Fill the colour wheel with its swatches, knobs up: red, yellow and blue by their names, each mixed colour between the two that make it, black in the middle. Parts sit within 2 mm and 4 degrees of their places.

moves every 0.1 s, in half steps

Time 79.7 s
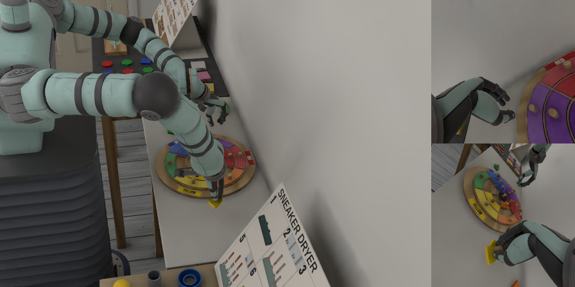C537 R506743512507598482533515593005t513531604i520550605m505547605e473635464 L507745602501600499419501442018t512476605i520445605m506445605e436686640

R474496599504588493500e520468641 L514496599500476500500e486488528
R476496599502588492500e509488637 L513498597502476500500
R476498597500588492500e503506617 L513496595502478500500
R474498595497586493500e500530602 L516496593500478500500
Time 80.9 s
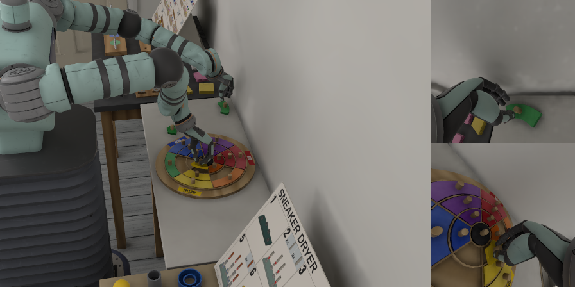C537 R495750555490598481599507486004t513531604i520550605m505546605e473649516 L515750645500600500445500417018t512476605i520445605m506445605e432683647

R498500498t500503499i499496499
hold
hold
hold
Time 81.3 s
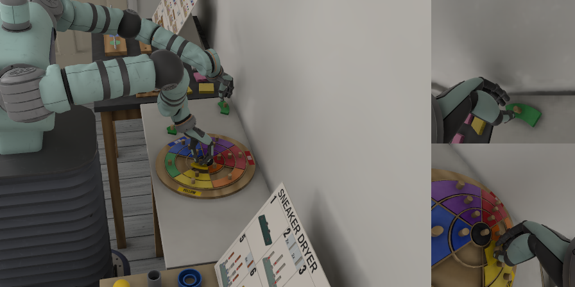C537 R495750555491598481599507487005t513531604i520549605m505546605e473650515 L514750645500600500445500417018t512476605i520445605m506445605e432683647

hold
hold
R499496496 L499496496
R499498494 L498496491
L497494493
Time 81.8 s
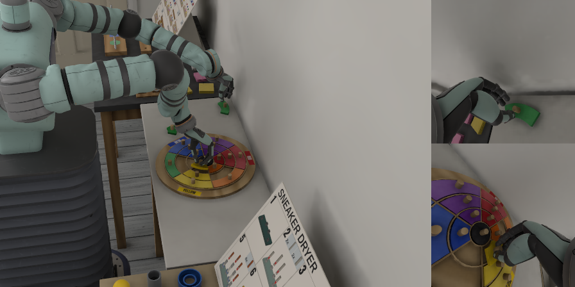C537 R495750554491598481599507487005t513531604i520549605m505546605e473650515 L515750644500600500445500417018t512476605i520445605m506445605e432683647

hold
hold
R498498498500502500500 L498498498
R499502496499510494500 L501502496
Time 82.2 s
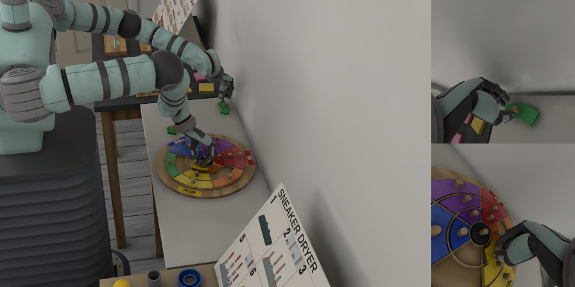C537 R495750554491598481599506485005t513531604i520549605m505546605e473651515 L515750644500600500445500417018t512476605i520445605m506445605e433683647

R499508496498516487500e496524511 L501506496
R498508498500512490500m501500500e500528502 L499510496
R498508498e501524494 L498516498t500496500i500503500m500503500
R500504500e502520492 L498518498t500494500i500505500m500505500
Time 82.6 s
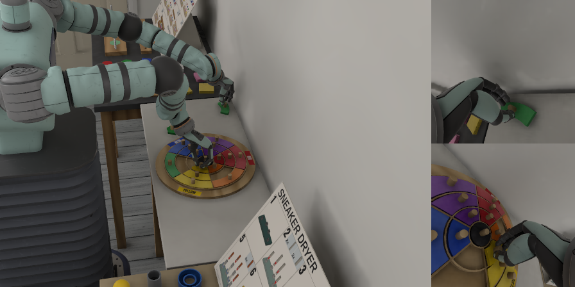C537 R495752554495598481598501478005t513531604i520549605m505547605e473655516 L515754644500600500445500417016t512475605i520446605m506447605e433685645

R500500502504500499500t500503499e504516489 L498516498t500494500m500505500
R499502496520500494500t500501500i500499500 L498510498t500495500i500505500m500505500
R496506489533500488500t500499500i500501500m499500500 L498502498t501496499i500502500m500502500
R494504491524500493500t500499500i500502500m500501500 L496498497t501494498i499502499m500502499
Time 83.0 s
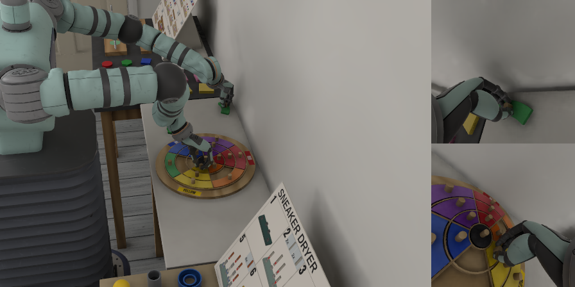C537 R495754554500600497597499478007t512529604i520550605m505547605e475656510 L515756644500600500445500417007t513470605i520451606m506451606e434687644

R497500495509500498500t500498500i500503500m500502500
Rt500498500i500503500m500503500 Lt500494499i499504499m500503499
R498494500t500496500i500504500m500505500 L498494500t500496499i500504499
R498482498t500497500i500502500m500504500 L498476500i500503499
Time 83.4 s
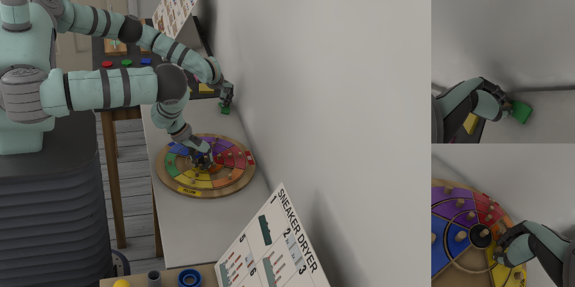C537 R495754554501600498597499478012t512527604i520553605m505550605e475656509 L515756644500600500445500417006t513469605i520451605m506451605e433687644

R499470496m500505500 L496454497500502500500
R502462492500498500500t500498500 L494440489500508500500
R507460485500494500500 L490438480500518498500
R520470473498490498500 L483456462500538498500
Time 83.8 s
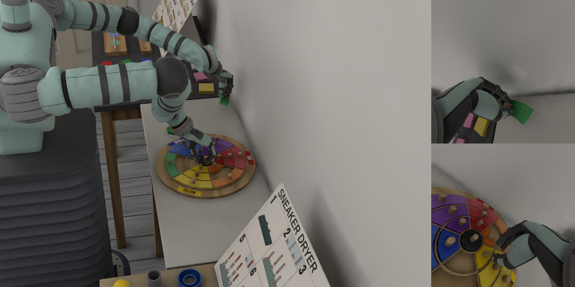C537 R497746552501600498598499481017t512525604i520554605m505555605e476650506 L514744641501600500436501423005t513469604i520451605m506451605e431682650

R531486459496486497500i500501500 L477480444500558498500t500495499e472484535
R539494449497482495500e511508435 L471494433499572496500e468486534
R544498444499480496500e510514420 L467498424497580495500
R545498440499480496500 L464498419496584497500t500494498
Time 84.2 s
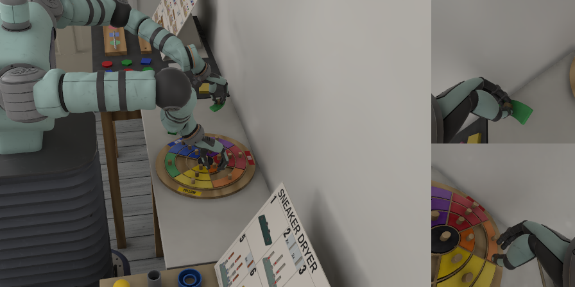C537 R506745541504600497600496495018t512524604i520555605m505555605e478650492 L507743626504600498405503469005t512469605i520451605m506451605e424679658

R545498440497480495500 L464498419496584497500
R545498442497480493500 L465498421495584497500
R544498444499480494500 L465498423494584499500
R545498442499480496500e496496452 L465498421494586499500
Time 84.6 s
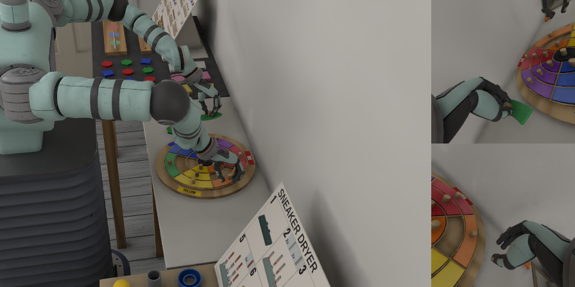C537 R517745528509600496599492511018t512524604i520555605m505555605e478649479 L500743609503600494405504532005t512469604i520451605m506451605e421675661

R545496442499480496500e494494458 L465498419492586498500
R545496442499480494500e492500451 L467498422492584500500
R545496442499480494500e491502455 L469496424494582501500
R545498442499480494500e490504459 L468494418494584501500
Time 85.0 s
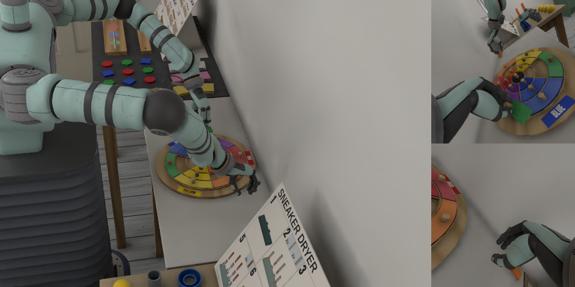C537 R527745515513599496596488526018t512524604i520555605m505555605e476648468 L493744592497599490443507582005t512469604i520451605m506451605e428672657

R545496442501480494500e490508461 L466494417493586503500
R545496442501480494500 L468496418493586503500t501495498i499503499m499503498
R544498444499478494500 L468498418493584505500
R544500444499480494500 L467500420495582505500
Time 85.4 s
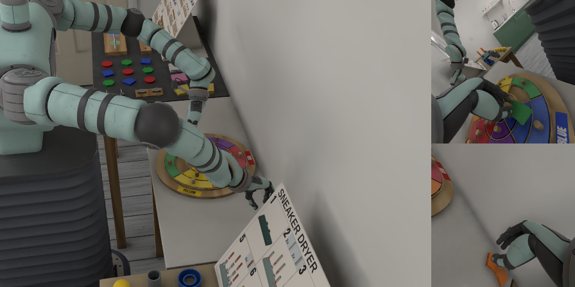C537 R538745503518598498590484542018t512524604i520555605m505555605e474650460 L486743574488599490504510599005t512469604i520451605m505452605e436681644

R542502445501482494500 L469504424497578504500
R534506454501484496500 L472512435499566504500
R523512466501488496500 L477518450499550504500
R512514482501492496500 L485520472500530502500
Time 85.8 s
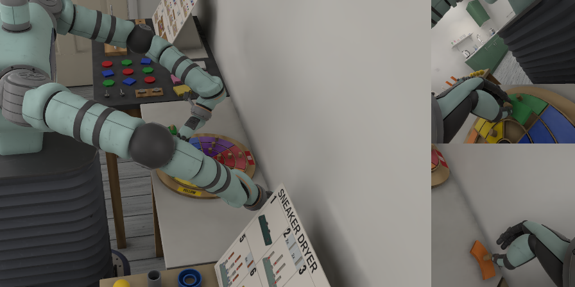C537 R545748493520598501584482551018t512524604i520555605m505555605e471658453 L480747561482598495547513587005t512469604i520451605m505452604e445685624

R504512493 L492520490500514500500
R500506500 L494512499t501496500m501502500
Lt501497500i500503500m501501500
L498498502
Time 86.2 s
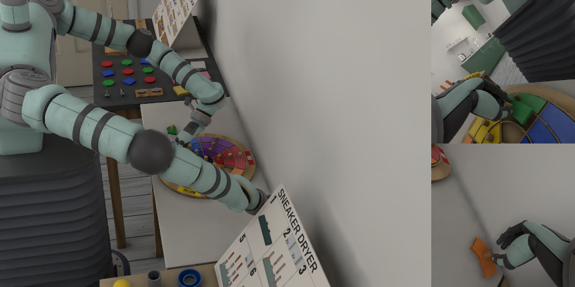C537 R546750493521598501583482552018t512524604i520555605m505555605e471661453 L480750560482598496550513586005t513469605i520451605m506452605e445686619

hold
hold
hold
Lt500497499i499502499
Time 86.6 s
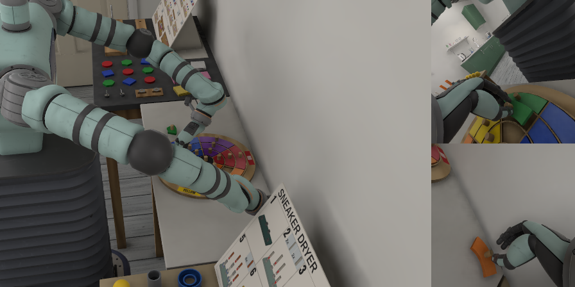C537 R546750493521598501583481552018t512524604i520555605m505555605e470661453 L480750560482598496550513586005t513469605i520451606m506452605e445686619

Lt500498499i499501499
R497496504 L497498504
R497496505 L497498505m499500500
L497498505t500495498i500503499m500501499
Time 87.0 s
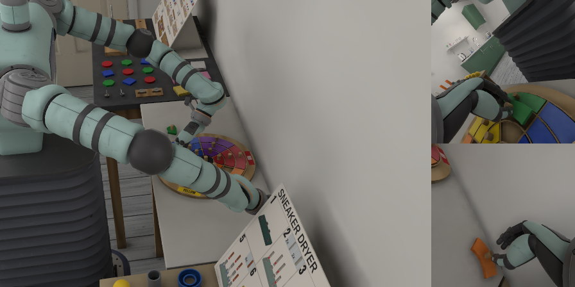C537 R546750493521598501583481552018t512524604i520555605m505555605e471661453 L480750561482598496550513586006t513470605i520450605m505452605e445686620

Lt500495499
Lt500496499
hold
hold
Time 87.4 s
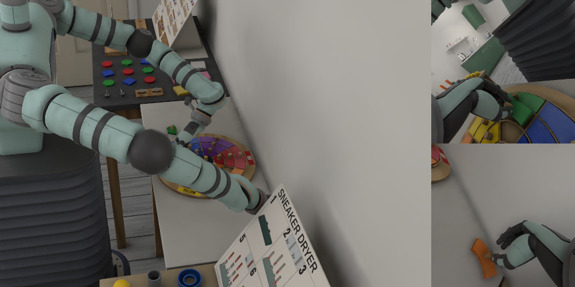C537 R546750493521598501583481552018t512524604i520555605m505555605e471661453 L480750561482598496550513586005t512469604i521451605m506452605e445686620

R496500501 L498502500498496500500
R496506499 L500506500496494499500
R498512500 L500508500
R498516502t501502500i500497500m500497500 L498508500
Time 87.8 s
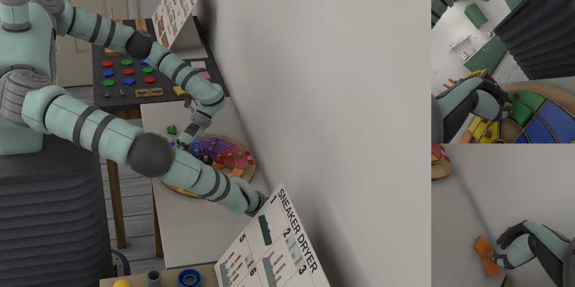C537 R546753493521598501583481552018t512524604i520555605m505555605e470663453 L480752561482598494548514587005t512469604i521451605m506452605e445688619

R496520501t501504500i500495500m500495500 L502504502e496510489
R498516502i500495500 L504500503501500494500t500497500i499502500
R498508502t500504500i500495500m500495500 L496502501504500478500t500499500i500501500m500501500
R498500502t500503500i500496500 L487506502507500467500t500501500i500499500m500499500
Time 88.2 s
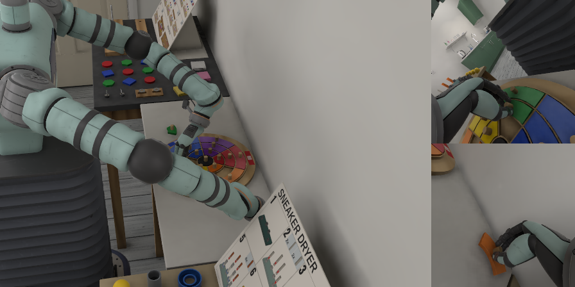C537 R546756493521598501583481552009t513528604i520550605m505549605e470668454 L481753561493600497549506587006t512470605i521450606m506452605e443689622

Rt500503500 L487502502503500476500t500501500i500499500m500498500
R498496502t500502499i500498499m500499499 L494498501t500502500i500498500m500497500
Rt500504499m500498499 Lt500503500i500497500m500497500
R498492500t500505499i499497499m500496499 L500494500500500500500t500505500i500495500m500495500
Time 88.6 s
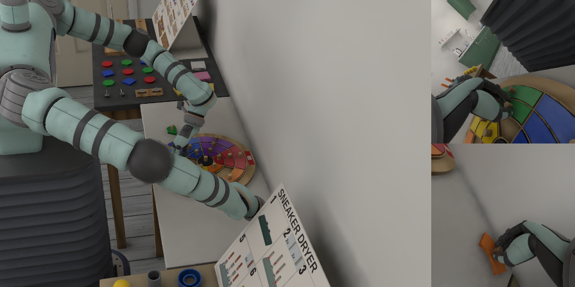C537 R546756493521598501583481552006t513529604i520548605m505549605e470668454 L480754561500600497549503587011t512472605i521448606m506448605e442689626

R498474502 L498482502i500497500
R495454505500502500500m500497499 L495468503
R489440516500506500500 L493460513500502500500i499500500
R481440531500514500500e514428521 L491460525500506500500
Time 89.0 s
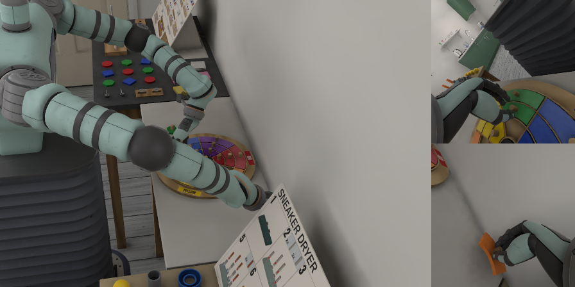C537 R544747495521598501585481549006t513529605i520547605m505547605e471659453 L480747562500600498550502586018t512475605i520445606m506445605e442686629

R466460556502530500500t501505498e521440545 L488474547500512500500
R451482582502544500500e526466564 L484488568502518500500
R439492600500552500500e528486583 L481494584502520502500
R432496611500558500500e528504602 L479498594502522502500
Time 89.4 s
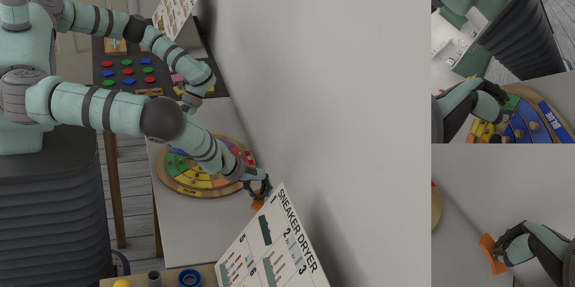C537 R534743514521598495597480517005t513529604i520548605m505547605e476650465 L477745578500600498561502579018t512475605i520445606m506445605e439683638

R429498616500562500500e523518619 L476498595502524500500
R427500616498562500500e513530633 L475498593502524500500
R428500614498560500500e501536637 L477500593502524500500
R431504606498556500500e486540636 L478504587502522500500
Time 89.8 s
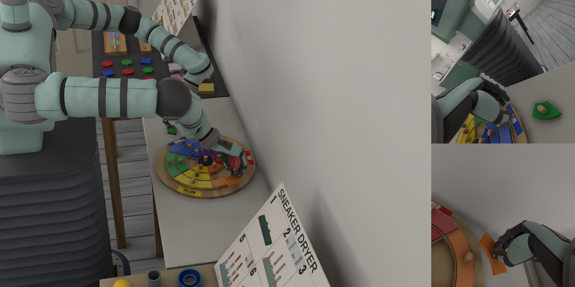C537 R519744538517598487594480472005t513530604i520548605m505547605e479655491 L472745599500600499575501567018t512475605i520445606m506445605e433681648

R443512588500546498500e477542620 L481510572502518500500
R455520568500536498500 L487514553502514500500
R472524539500522500500 L492514529502510500500
R487520516500510500500 L496512511
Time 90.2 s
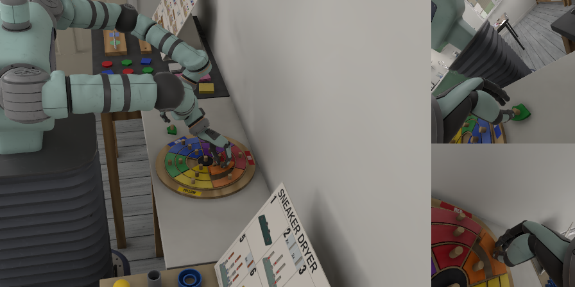C537 R511748550514597483585479452005t513530604i520548605m505547605e474663511 L470748609500600499580500560018t512475605i520445606m506445605e430681651

R495512503 L498508500
hold
hold
hold
hold
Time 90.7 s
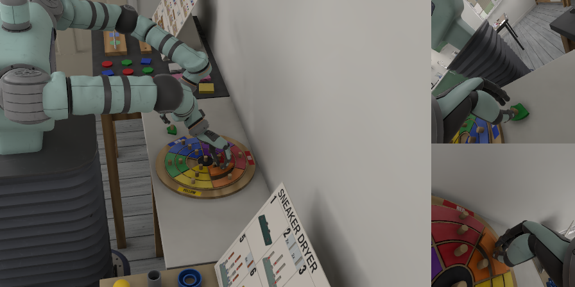C537 R511750551514597482584479451005t513530604i520548605m505547605e473665513 L470750609500600500580500559018t512475605i520445606m506445605e430681651

R499498496
R499498494 L499496496
R499498494 L499496494
Rt499505499
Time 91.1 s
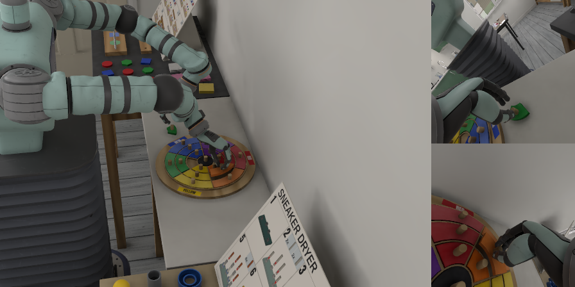C537 R511750550514597483584479451005t513530604i520548605m505547605e473665512 L470750609500600500580500559018t512475605i520445606m506445605e430681651

hold
hold
R498502498495492495500 L498502498
R499508496489486492500e496522501 L501508496
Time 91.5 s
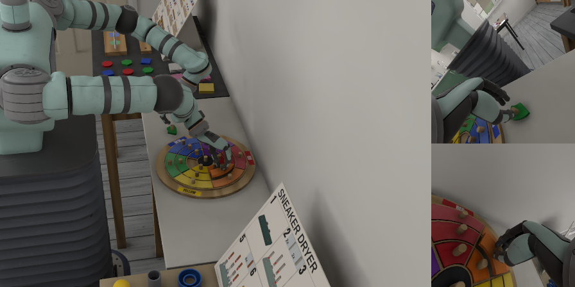C537 R511750550515597482585478451005t512530604i520548605m505547605e473666513 L470750609500600500580500559018t512475605i520445606m506445605e430682651

R499510496493490494500e497528495 L501514494
R500508498e497524495 L499518494t501496500i500504500m500502501
R496502499e498514502 L498518498t501493500i500506500m500504501
R494498501504500501500t500504499i500498500m500499500e500506498 L498516500i500506500m500505501
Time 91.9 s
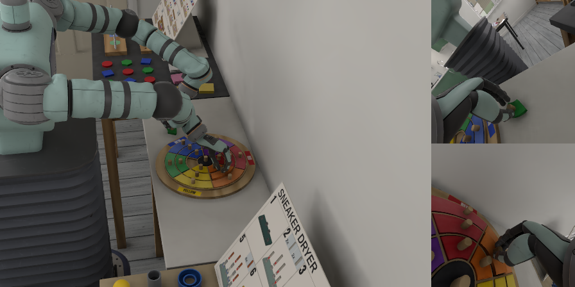C537 R511753550519596479587473458005t512530604i520548605m505547605e472670512 L470755608500600500580500560013t513473605i520448606m506446606e430684649

R498502498516500513500t500501500i500499500 L498510498i500504500m500506500
R504506491526500524500t500499500i500501500m500501500 L498504498t500496499i500503499m499503499
R504504491519500516500t500498500 Lt500494498i500503499m499503498
Rt500498500i500502500m500502500 Lt500495498i500502499m500501498
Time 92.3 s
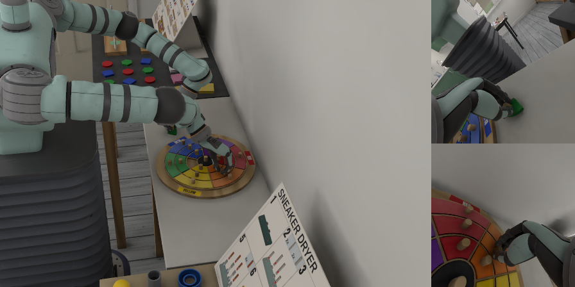C537 R511754550508599492589489455008t512529604i520549606m505548605e475669505 L470757608500600500580500559006t513469605i520452605m505450606e430685648

Rt500497500i500503500m500503500 Lt500497498m500501499
R498494500t500495500i500506500m500506500 L498494500t500496498m500502499
R498482500t500494500 L498476500
R498470498t500497500i500503500 L498456498t500497499
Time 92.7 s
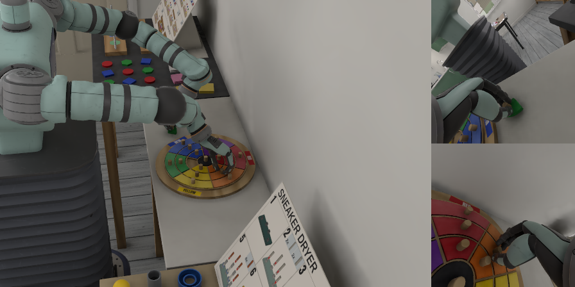C537 R511753550508599492589489455015t512525604i520553606m505552605e475668504 L470756608500600500580500559005t513469604i520452605m505449605e430684649

R498466491500498500500 L499442494500492500500
R497466487502494500500t500499500i500502500m500503500 L500438488500480500500
R496466479502486500500t500493500i500507500m500508500 L504458478500462498500t500496499
R495468466500480502500t500488500i500513500m500513500 L511482467502442498500i499502499
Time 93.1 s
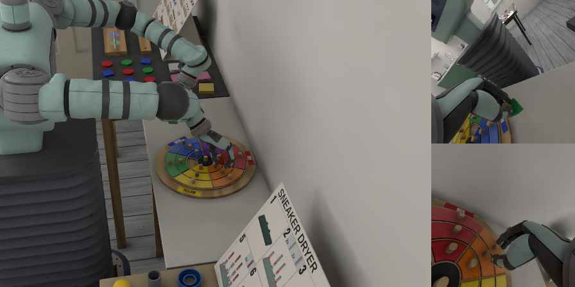C537 R511746547509599493591489460023t512522604i520557606m505557605e477662499 L471744606501600500570499572005t513469604i520452605m505449605e428679654

R496468458502478502500t501483500i500517500m500517500 L512494462503428496500t500495499e480500518
R495470454502476502500t501482500i500518500m500518500 L513496458503420496500e475500521
R493470454501474504500m500512500 L516498454503416496500e478500518
R493472454501472504500 L516498454503414496500
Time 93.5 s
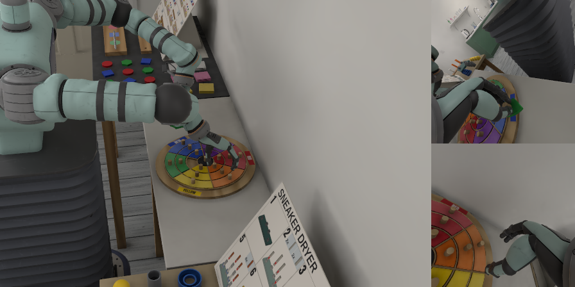C537 R510740539508600495597491475057t513505605i520575606m505575606e479654484 L474743598501600504526496597005t513468604i520452605m505449605e424678658

R493474454502472502500t500497500e494470431 L516498454503414496500
R493474454502474502500e490470437 L516498454505416497500
R494476452501474504500 L514498454505416497500
R495478454501474504500 L514498454505416497500e514522480
